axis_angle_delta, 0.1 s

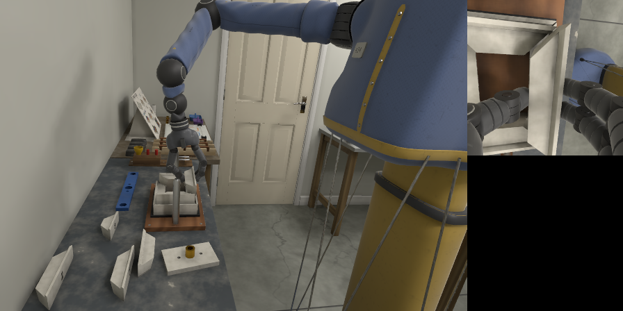R 586 -267 121, -22 0 -98, -98 1 22, 28, tips 0 -26 176, 15 25 178, -15 24 178. Camera 671 725 551, -22 -92 -33, -97 20 9

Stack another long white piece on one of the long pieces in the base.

position: 0.2 0.0 -2.1; rotation: 0.57 -0.82 -0.07 0.2; gripper: 1.4; thumb: 0.0 2.7 -1.1; index: 0.0 -1.9 -0.7; middle: 0.0 -2.1 -0.8
